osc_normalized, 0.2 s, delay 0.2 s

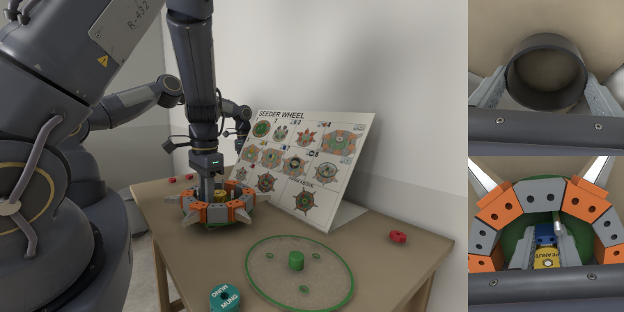R 366 9 61, 0 0 -100, -6 100 0, 23. L 676 296 31, 6 -11 -99, 84 54 0, 88. Base. Camera 175 -487 300, 47 85 -24, 87 -49 -2

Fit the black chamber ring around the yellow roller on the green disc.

[0.000, 0.000, 0.000, 0.000, 0.000, 0.000, 0.30, 0.000, 0.000, 0.000, 0.000, 0.000, 0.000, -0.42, 0.000, 0.000, 0.000]
